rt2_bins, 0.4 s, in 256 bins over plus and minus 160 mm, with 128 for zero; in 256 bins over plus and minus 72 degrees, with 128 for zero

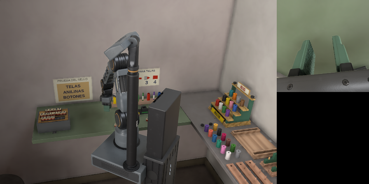R 333 -218 108, 0 1 -100, -34 94 1, 33. Base. Camera -564 1139 1095, 39 -79 -47, -89 -45 3

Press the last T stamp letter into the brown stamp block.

0 62 66 105 128 128 116 165 128 128 128
